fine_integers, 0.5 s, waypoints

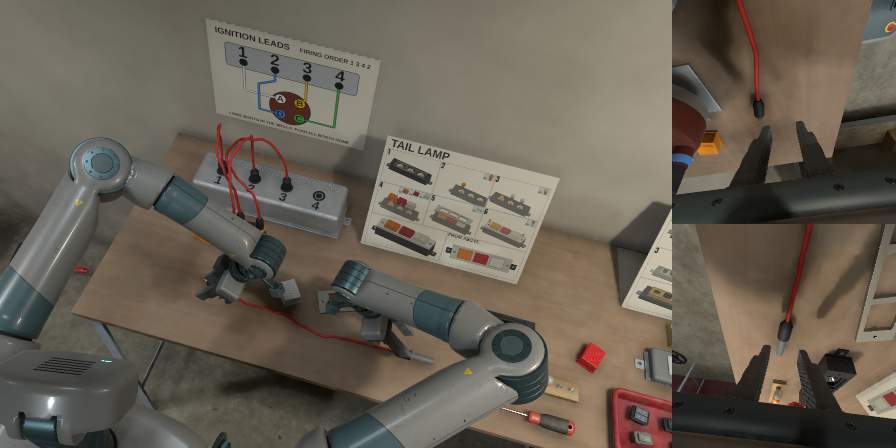R 489 -432 70, 2 -57 -82, 100 4 0, 41. L 491 44 71, 2 57 -82, -100 3 0, 37. Base. Camera -49 -296 1221, 57 7 -82, 25 -96 9
48943,-43175,7020,18387,19032,-5688,4096,49068,4366,7078,-18418,19052,5755,3700,0,0,0

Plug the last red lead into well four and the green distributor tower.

48823,-43173,4596,18783,18738,-5865,4096,52600,4118,4608,-16552,20299,5158,3700,-9,-13,2
